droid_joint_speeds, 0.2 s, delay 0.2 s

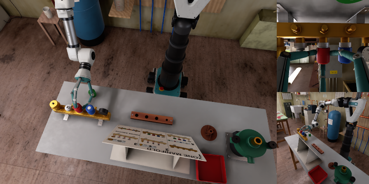R joints 63 79 -123 87 -85 -48 115, 557 -484 120, 98 8 -20, 3 87 50, 37, tips 0 -24 198, 19 16 198, -23 13 199. Torso joints 472. Base. Camera 825 -107 947, -44 -9 -89, -18 98 -2

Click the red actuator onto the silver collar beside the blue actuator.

[0.00, 0.00, 0.00, 0.00, 0.00, 0.00, 0.01, 0.87, 0.000, 0.000, 0.000, 0.000, 0.000, 0.000, 0.000, 0.000, 0.000, -0.001, 0.000, 0.000, 0.00]
